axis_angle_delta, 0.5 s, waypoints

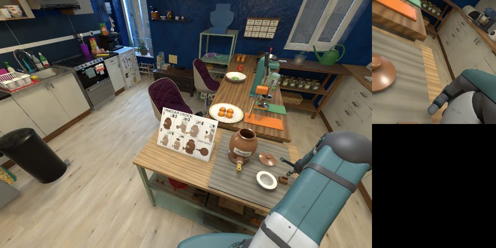R 476 -432 961, 8 6 -99, 56 -83 -1, 10, tips 15 29 124, 16 65 125, 6 43 73. Base. Camera 25 173 1724, 76 0 -65, 0 -100 0

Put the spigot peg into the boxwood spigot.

position: -0.2 -0.1 -1.6; rotation: -0.28 -0.34 -0.90 0.3; gripper: 1.2; thumb: 0.0 -0.2 0.0; index: 0.0 0.1 0.0; middle: 0.0 0.0 0.0
base: 0.0 0.0 0.0
